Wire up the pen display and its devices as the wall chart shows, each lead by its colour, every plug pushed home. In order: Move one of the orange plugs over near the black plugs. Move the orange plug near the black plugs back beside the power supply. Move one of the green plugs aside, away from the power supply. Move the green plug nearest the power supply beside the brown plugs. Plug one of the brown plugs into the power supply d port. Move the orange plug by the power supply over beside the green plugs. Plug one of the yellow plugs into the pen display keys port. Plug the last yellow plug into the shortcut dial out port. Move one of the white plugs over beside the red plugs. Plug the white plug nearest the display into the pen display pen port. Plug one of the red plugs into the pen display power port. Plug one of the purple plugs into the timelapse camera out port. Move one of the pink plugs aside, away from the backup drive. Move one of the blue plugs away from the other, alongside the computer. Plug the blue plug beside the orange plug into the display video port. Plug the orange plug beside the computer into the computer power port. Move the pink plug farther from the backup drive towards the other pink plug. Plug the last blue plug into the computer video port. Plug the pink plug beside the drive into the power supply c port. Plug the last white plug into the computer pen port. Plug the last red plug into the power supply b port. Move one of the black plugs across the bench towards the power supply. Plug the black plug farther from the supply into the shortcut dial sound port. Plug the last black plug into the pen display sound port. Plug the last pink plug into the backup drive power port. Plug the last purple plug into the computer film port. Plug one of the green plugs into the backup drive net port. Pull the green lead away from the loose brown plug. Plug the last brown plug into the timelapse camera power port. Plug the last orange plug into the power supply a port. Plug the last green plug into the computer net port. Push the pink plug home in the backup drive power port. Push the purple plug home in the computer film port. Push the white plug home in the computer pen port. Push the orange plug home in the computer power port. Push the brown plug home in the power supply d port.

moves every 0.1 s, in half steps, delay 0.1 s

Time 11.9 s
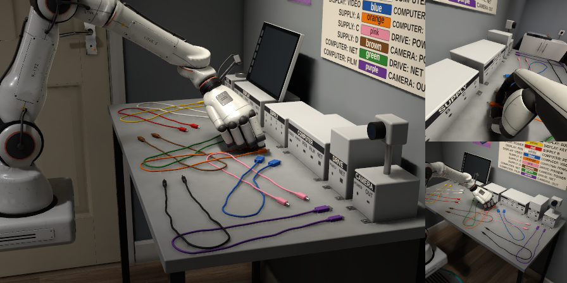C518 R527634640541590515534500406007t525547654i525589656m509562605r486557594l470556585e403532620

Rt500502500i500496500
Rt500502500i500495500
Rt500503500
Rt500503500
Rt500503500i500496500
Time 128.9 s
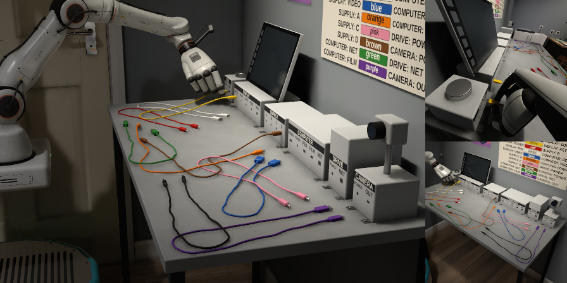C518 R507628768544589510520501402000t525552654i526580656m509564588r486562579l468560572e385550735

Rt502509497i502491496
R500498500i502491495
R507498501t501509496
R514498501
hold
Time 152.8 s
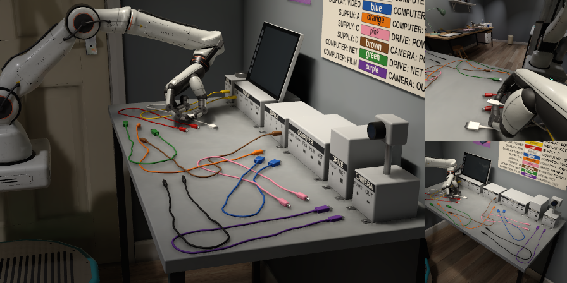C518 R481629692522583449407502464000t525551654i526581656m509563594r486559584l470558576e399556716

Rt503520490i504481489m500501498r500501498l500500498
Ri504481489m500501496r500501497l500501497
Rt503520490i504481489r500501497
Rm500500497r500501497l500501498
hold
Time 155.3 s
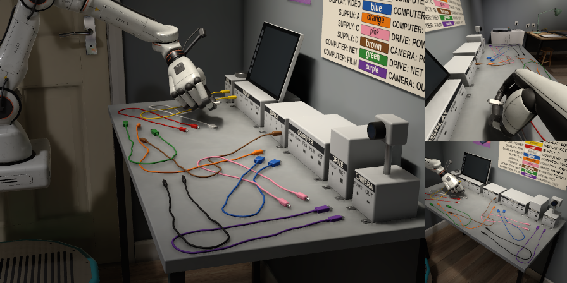C518 R501623701558581502500503400000t524553654i526580656m509563589r486560580l469559572e368533709

R515510503499466498500
R513510502500468500500
R507506501502480499500
hold
R499498498
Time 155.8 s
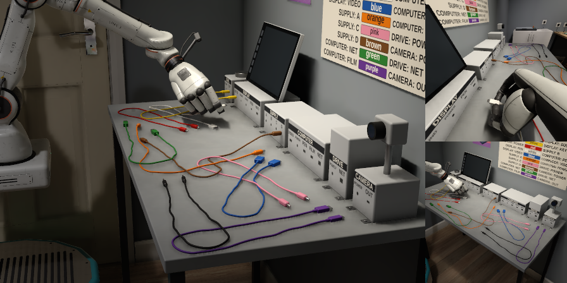C518 R504626703557581515522503402000t524553654i526580656m509563589r486560580l469559572e365532706

hold
hold
hold
R538504507496506509500
R572510516494512519500
R574514519494512519500
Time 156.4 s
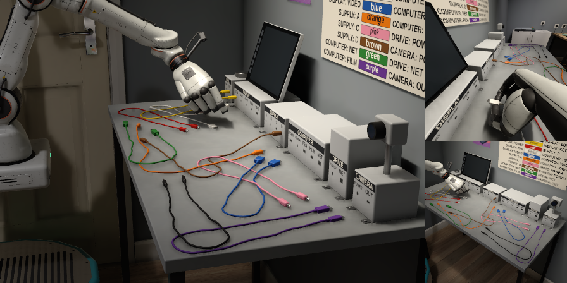C518 R512627704552585511517502402000t524553654i526580656m509563589r486560580l469559572e375537709

R552510513496510514500
R535504506498506508500
R523502506498504505500
R511498503
R503498501
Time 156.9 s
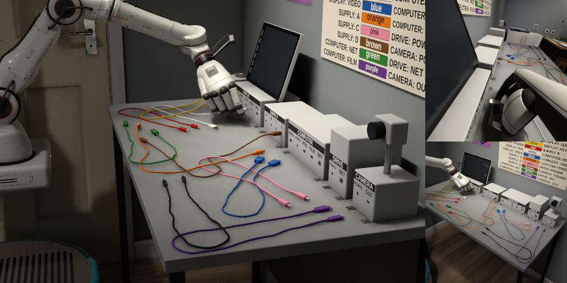C518 R521629706544590505511501401000t524553654i526580656m509563589r486560580l469559572e388545712

hold
hold
R505498502
R513498502
R515498503
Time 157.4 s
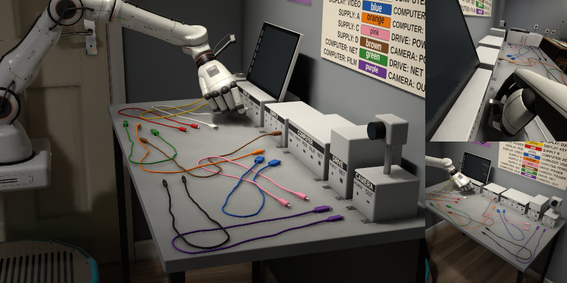C518 R523629707545589506511501401000t524553654i526580656m509563589r486560580l469559572e389546713

R513498502
R508496502
hold
hold
R505496502
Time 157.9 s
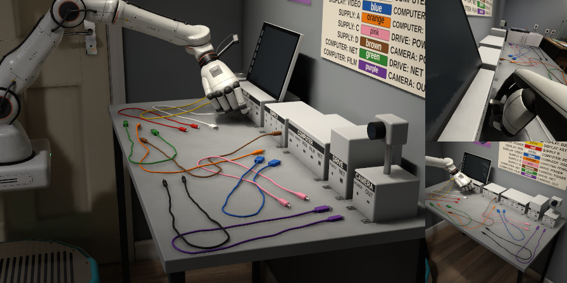C518 R524629707545589506511501401000t523553653i526580656m509563589r486560580l469559572e390547713

R506496503
R506496503
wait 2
R506496503
R507496505
R507496505
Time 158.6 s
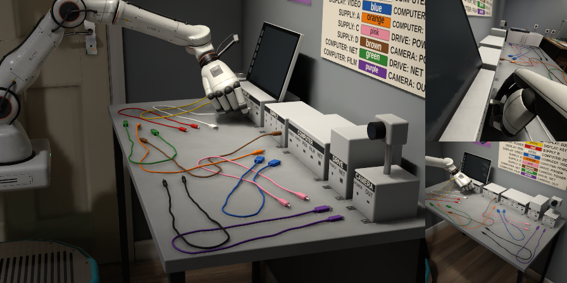C518 R524629707545589506511501401000t523553653i526580656m509563589r486560580l469559572e391547713

hold
hold
R510496506
R514494506t506519491m500501500r499501499
R513494507
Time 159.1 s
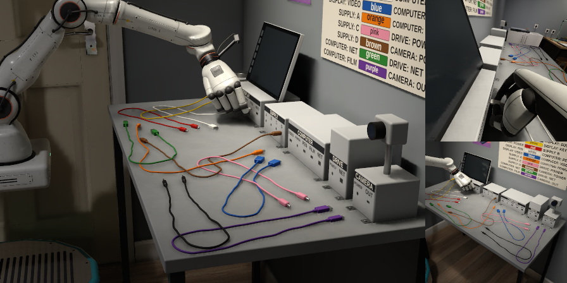C518 R526629708545589506511501401000t522554653i526581656m509564589r486561580l469559572e392548713

hold
hold
R509494504
R512494505
Rt505519491
hold
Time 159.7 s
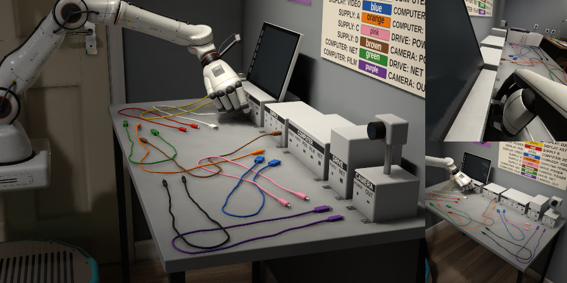C518 R526629708545589506510501401000t521554653i526581656m509564589r485561579l469559572e392548713

hold
R503496501t503509496i502489495
R499498498t501500500i500499500
Rt500499500i500501500
R500498500t501499500i500501500
Rt501499499i500501499
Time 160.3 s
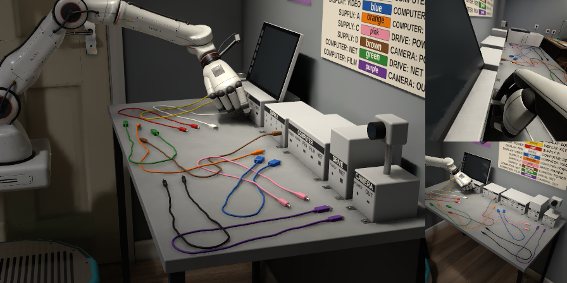C518 R526629708545589506511501401000t520552653i526582657m509564589r485561579l469559572e392548713

Rt501498499i500502499
Rt500496500i499504499
R497498499
Rt501498501m500499505r500499502l500499502
Rt502499501i500501501m500498510r500497509l500499505
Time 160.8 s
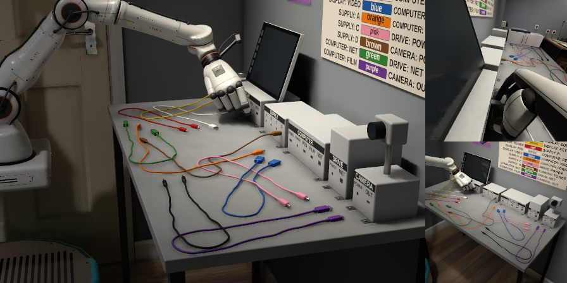C518 R526629708545589506511501401007t521547653i525587656m509564590r485561580l468559573e392548713

Rt503499501m500497511r501499507l500498505
Rt502499501m499499509r500499504l502497508
Rm499500503r500497505l502498506
Rm500500503r500497505l501501504
R492490498m500500503r500499506l500500503
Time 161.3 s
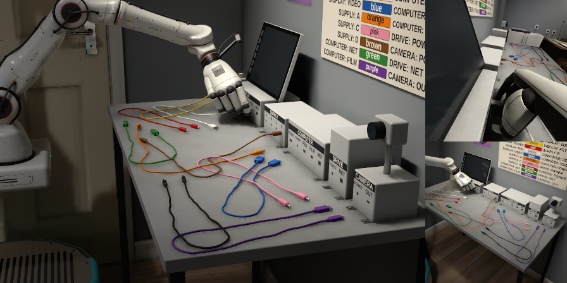C518 R526629708545589506511501401007t524546654i525588657m509561602r486556591l470556582e392548713

R467460493r500501502
R438434486499502503500r500501502
R413436481498510505500
R405460481499524507500l501500500
R416480484500542504500
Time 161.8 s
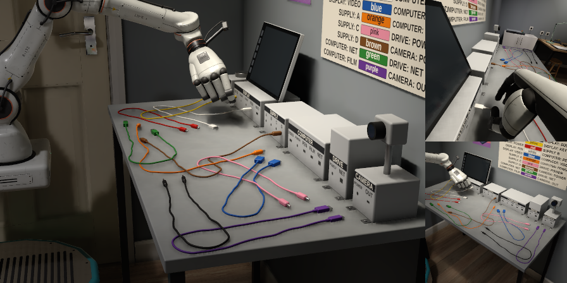C518 R508616703543590501503500400007t524546654i525588657m509561605r486557594l469556584e378538711

R433494489499554503500
R442502493499560503500
R443502492499562503500
R445504491501560502500
R446512493501560502500
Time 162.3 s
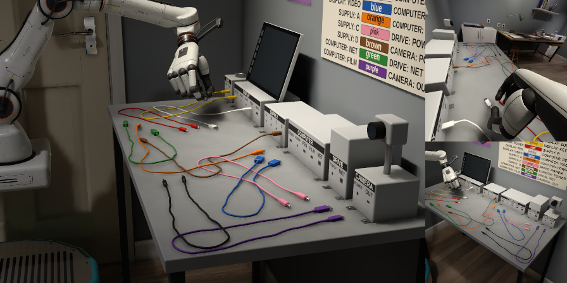C518 R492615700538590480452501412007t524546654i525588657m509561605r486557594l470556584e382541714

R448522492499560503500
R452528492499554503500
R461528491501544502500
R471522493501532502500
hold
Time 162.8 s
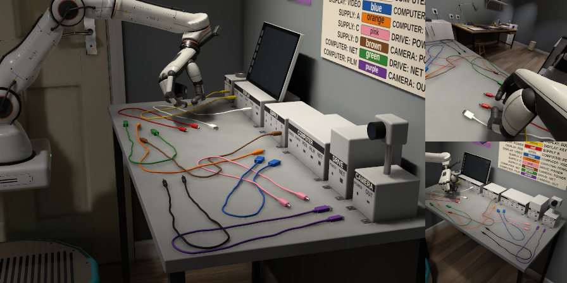C518 R480621697526590466419501441007t524546654i525588657m509561605r486557594l470556584e390547715

R495504498501506502500
R497500499501502502500
hold
R502504495500502500500
R509522479502512499500
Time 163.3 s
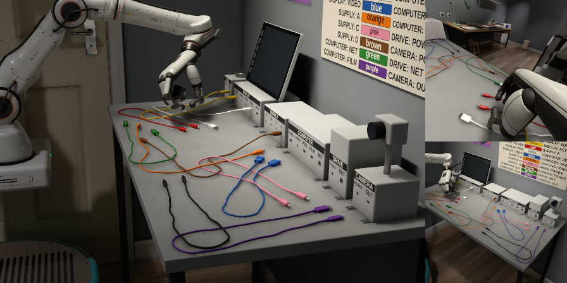C518 R479622696524591465417500444007t524546654i525588657m509561605r486557594l470556584e391548715

R518540465502518499500
R517544468502516499500
R510536481501510497500
R503526489501506497500
R500522496
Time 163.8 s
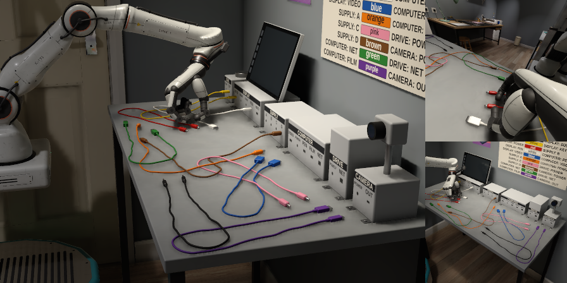C518 R483633690520591463411501455007t524546654i525588657m509561605r486557594l470556584e399554713

R498516501
R498512501
hold
hold
hold
Rt501503500i500497500
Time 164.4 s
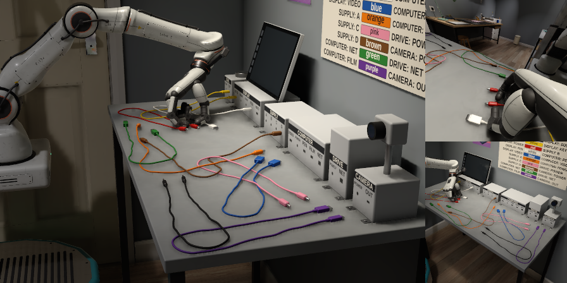C518 R483635690521591463411502455007t524546654i525587656m509561605r486557594l470556584e399555713

Rt500504500i500495500
hold
Rt500503501i500496501
Ri501496501
Rt500503500i501495500
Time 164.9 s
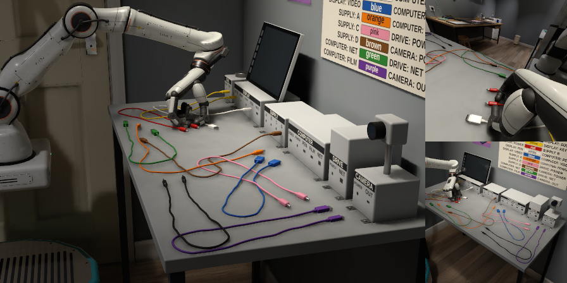C518 R483635690521591463411502455000t525550655i526582657m509561605r486557594l470556584e399555713

Rt500503498i501495498m500501499r500500499
Rt501511494i502489493m500500496r500500496l500500497
Rt502518490i503482489m500500495l501500496
Rt502520490i503481489m500500495r500500496l501501496
Rm500500495r500500496l501501496
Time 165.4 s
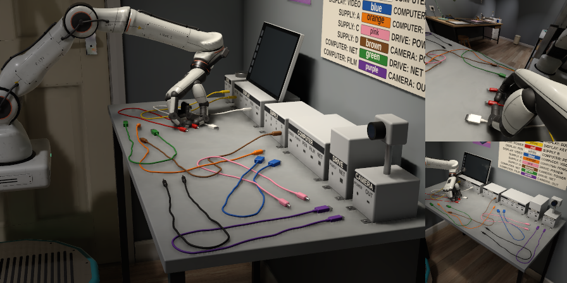C518 R483635690521591464411502455000t526552653i529580656m509562600r486557590l470556581e399555713

Rt501518492i501483491m500500496r500500496
Rt501520490i500481489m500500496r500501496l500501497
Rm500500496r500501496l500501497
Rm500500496r500501496l500501497
R499492498500498500500i500480489m500500496r499501496l500501497
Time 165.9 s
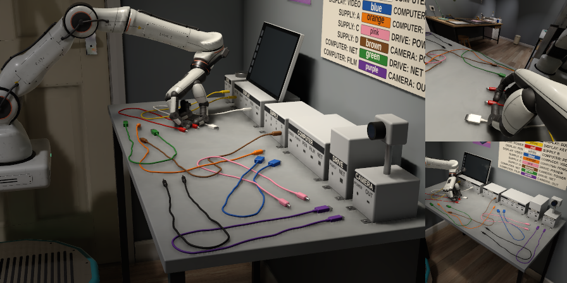C518 R483635690521591464411502455000t526552654i530579656m509562593r486558583l470558575e399555713

R502458504500492500500
R506430511500484500500t501518491i500482490m500502497r499502498l500501498
R509438518500474500500t502515493i503484491r500502498l500501498
R514466522498466501500t502517491i502483489
R514480526498462501500t502520489i499481488r500502499
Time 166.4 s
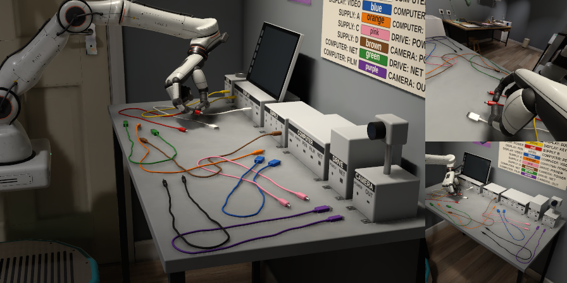C518 R486624694527591468421501438000t525552654i528579657m509564589r486560580l469560572e393550714

R514482526498462501500t502521489i502480487
R512486523500464500500
R513492525500464500500
R515496524499464498500
R516498525499462498500
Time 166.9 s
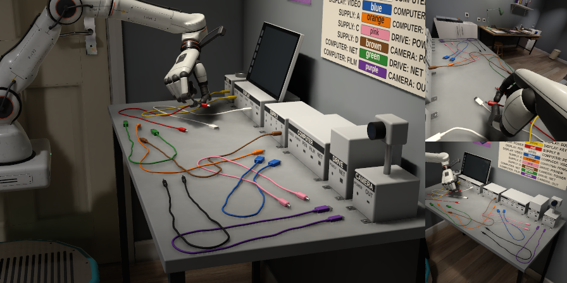C518 R490621702535591478447500415000t525552654i527579657m509564589r486561579l469560572e385544716

R513498525500462500500
R512498523500462500500
R514500522502462499500
R515502524502464499500
R514504522500464500500
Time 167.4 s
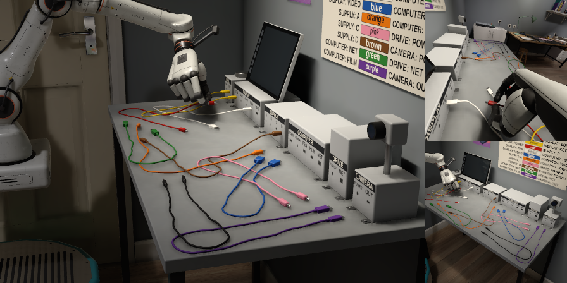C518 R495622709541591492480500402000t525552654i527579657m509564589r486561579l469560572e377539715

R514508522500464500500
R513508520502466499500
R509506518502472499500
R505500509501484497500
hold
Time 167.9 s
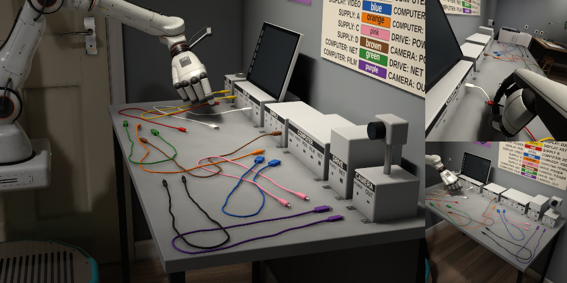C518 R498624715541591503507500400000t525552654i527579657m509564589r486561579l469560572e373536713

Rt500518491i502482489
R498498496500500500500t500514493i502486492m500501499r499501499l500500499
Rt499510495i500490494m500501498r499501498
Rt499509496i498491495m500501499r500501499
R507500501i499491495l501500500
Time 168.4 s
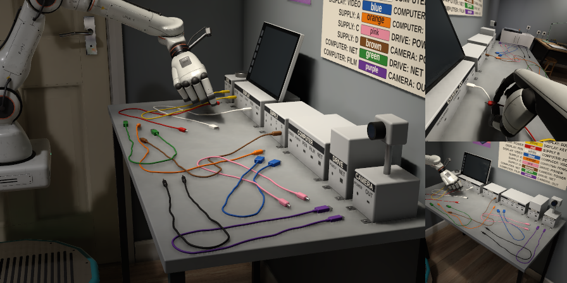C518 R499624715541591503508500400000t524552654i526580657m509565587r485562578l468560571e373536713

R541506508500502500500i501490495m500499501l501500501
R569512515500504500500
R567512514502504499500t501510495i503489493r499500501
R549508510501504497500t501512494i503487492m500500501
R532502505t501514493i503485491
